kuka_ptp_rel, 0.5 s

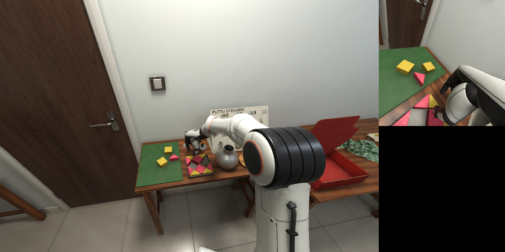R joints -22 25 99 28 36 -62, 618 323 874, -9 2 -100, 67 74 -4, 22, tips 21 36 176, 21 97 178, 9 62 98, -14 57 88, -31 57 80. Torso joints 440. Camera 26 180 1522, 78 21 -59, 26 -97 0

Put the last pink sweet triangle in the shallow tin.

PTP_REL {A1 -8.05, A2 5.72, A3 -8.97, A4 -8.18, A5 6.42, A6 15.13}
GRIP(22.2)
SET_middle({middle_x 0.0, middle_y 0.0, middle_z 2.1})
SET_ring({ring_x 0.5, ring_y -0.9, ring_z 5.0})
SET_little({little_x 0.7, little_y 0.3, little_z 2.6})
